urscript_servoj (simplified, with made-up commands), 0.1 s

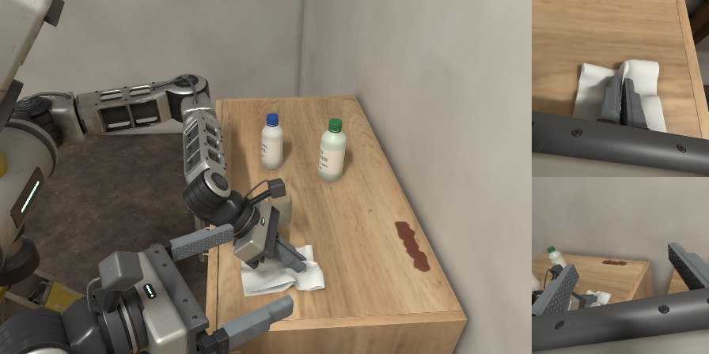R joints 34 43 14 135 -115 73 12, 447 -241 250, 88 47 -7, 47 -88 1, 110. L joints 94 16 -96 101 -135 74 83, 537 -27 18, 72 -14 -68, -19 -98 0, 4. Torso joints 216. Camera 443 -560 610, 5 80 -60, 100 -7 0
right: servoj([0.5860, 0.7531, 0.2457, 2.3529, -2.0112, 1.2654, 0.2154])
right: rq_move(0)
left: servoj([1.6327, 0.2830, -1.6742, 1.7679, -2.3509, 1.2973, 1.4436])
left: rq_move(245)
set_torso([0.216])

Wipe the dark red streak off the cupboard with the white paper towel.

right: servoj([0.5865, 0.7529, 0.2447, 2.3516, -2.0113, 1.2650, 0.2148])
left: servoj([1.6302, 0.2812, -1.6769, 1.7632, -2.3462, 1.2955, 1.4406])
left: rq_move(250)
